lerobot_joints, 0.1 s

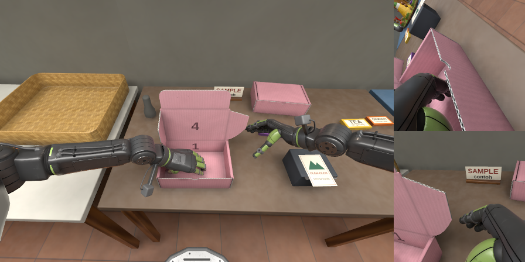R joints 82 71 -107 112 76 -14 61, 472 -189 121, -2 70 -72, 100 1 -2, 96, tips 15 -12 123, 21 105 125, 4 107 126, -13 107 121, -28 104 102. L joints 65 41 -94 110 63 -38 -23, 410 39 15, 27 -1 -96, 1 100 -1, 96, tips 15 12 123, 20 -103 125, 4 -107 126, -13 -107 122, -28 -103 103. Torso joints 427. Base. Head 0 49. Camera 101 -1 593, 66 0 -75, 0 -100 0
{"right_j1.pos": 82.1, "right_j2.pos": 70.7, "right_j3.pos": -106.6, "right_j4.pos": 112.4, "right_j5.pos": 76.1, "right_j6.pos": -14.3, "right_j7.pos": 61.0, "right_grip.pos": 100, "right_thumb_x.pos": 15.1, "right_thumb_y.pos": -12.2, "right_thumb_z.pos": 122.8, "right_index_x.pos": 20.8, "right_index_y.pos": 104.7, "right_index_z.pos": 124.6, "right_middle_x.pos": 3.5, "right_middle_y.pos": 106.5, "right_middle_z.pos": 125.5, "right_ring_x.pos": -12.8, "right_ring_y.pos": 106.9, "right_ring_z.pos": 121.3, "right_little_x.pos": -27.8, "right_little_y.pos": 104.5, "right_little_z.pos": 101.9, "left_j1.pos": 64.5, "left_j2.pos": 41.0, "left_j3.pos": -93.6, "left_j4.pos": 110.1, "left_j5.pos": 62.9, "left_j6.pos": -37.7, "left_j7.pos": -22.7, "left_grip.pos": 100, "left_thumb_x.pos": 15.3, "left_thumb_y.pos": 12.2, "left_thumb_z.pos": 123.0, "left_index_x.pos": 20.0, "left_index_y.pos": -103.0, "left_index_z.pos": 125.1, "left_middle_x.pos": 4.4, "left_middle_y.pos": -106.7, "left_middle_z.pos": 125.7, "left_ring_x.pos": -12.6, "left_ring_y.pos": -107.0, "left_ring_z.pos": 121.7, "left_little_x.pos": -28.1, "left_little_y.pos": -103.4, "left_little_z.pos": 102.8, "t1.pos": 426.8, "forward.pos": 0.0, "left.pos": 0.0, "turn_left.pos": 0.0, "pan.pos": 0.1, "tilt.pos": 48.7}

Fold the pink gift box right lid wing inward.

{"right_j1.pos": 81.9, "right_j2.pos": 70.2, "right_j3.pos": -106.4, "right_j4.pos": 111.9, "right_j5.pos": 75.7, "right_j6.pos": -14.4, "right_j7.pos": 61.5, "right_grip.pos": 100, "right_thumb_x.pos": 15.1, "right_thumb_y.pos": -12.3, "right_thumb_z.pos": 123.5, "right_index_x.pos": 20.8, "right_index_y.pos": 105.7, "right_index_z.pos": 124.2, "right_middle_x.pos": 3.5, "right_middle_y.pos": 106.3, "right_middle_z.pos": 125.6, "right_ring_x.pos": -12.7, "right_ring_y.pos": 107.1, "right_ring_z.pos": 121.3, "right_little_x.pos": -27.7, "right_little_y.pos": 104.9, "right_little_z.pos": 102.6, "left_j1.pos": 64.2, "left_j2.pos": 40.6, "left_j3.pos": -93.9, "left_j4.pos": 109.4, "left_j5.pos": 62.7, "left_j6.pos": -37.6, "left_j7.pos": -22.9, "left_grip.pos": 100, "left_thumb_x.pos": 15.6, "left_thumb_y.pos": 12.7, "left_thumb_z.pos": 122.6, "left_index_x.pos": 21.0, "left_index_y.pos": -106.0, "left_index_z.pos": 124.1, "left_middle_x.pos": 3.7, "left_middle_y.pos": -107.2, "left_middle_z.pos": 125.5, "left_ring_x.pos": -12.5, "left_ring_y.pos": -107.1, "left_ring_z.pos": 121.7, "left_little_x.pos": -28.4, "left_little_y.pos": -104.8, "left_little_z.pos": 102.4, "t1.pos": 426.7, "forward.pos": 0.1, "left.pos": 0.0, "turn_left.pos": 0.0, "pan.pos": 0.1, "tilt.pos": 48.7}
